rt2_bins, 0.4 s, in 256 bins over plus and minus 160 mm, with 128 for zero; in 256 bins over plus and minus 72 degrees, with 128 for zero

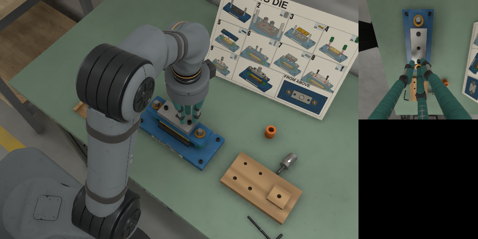R 469 -80 152, 0 0 -100, 74 67 0, 21. Camera 111 -365 970, 36 32 -88, 61 -79 -4

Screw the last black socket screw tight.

0 128 127 128 128 128 132 213
